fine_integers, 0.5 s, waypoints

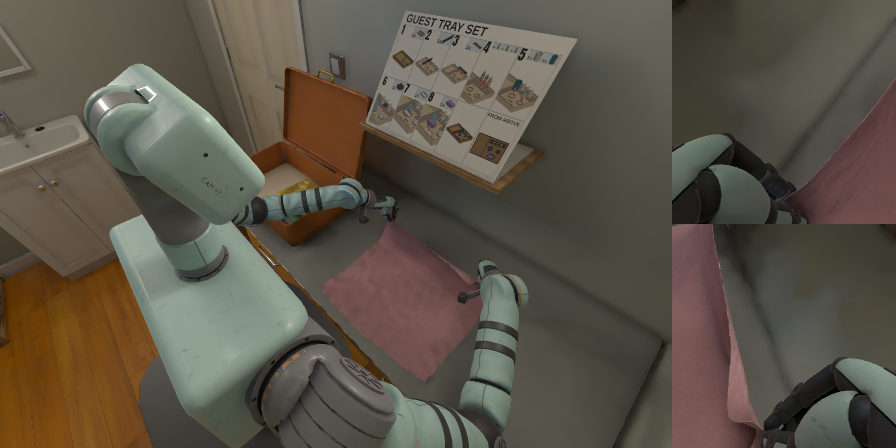R 578 -182 92, 26 3 -97, 76 61 22, 0, tips 13 36 103, 17 47 106, 4 43 104. L 577 154 94, 23 -14 -96, -92 30 -27, 0, tips 11 -33 106, 18 -43 106, 6 -42 106. Base. Camera 4 -319 836, 41 56 -72, 76 -64 -7
57766,-18154,9204,12852,26120,2029,0,1305,3596,10314,1717,4697,10559,384,4301,10426,57721,15385,9372,-17526,24486,-3867,0,1143,-3338,10595,1753,-4315,10571,605,-4229,10648,0,0,0

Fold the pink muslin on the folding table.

52450,-18576,12131,13310,27367,1040,0,1479,5060,9660,1691,3468,10034,346,3941,10229,51755,15001,12229,-18361,25382,-2586,0,1501,-5888,9601,1634,-2726,9840,438,-3304,10122,-8,2,0
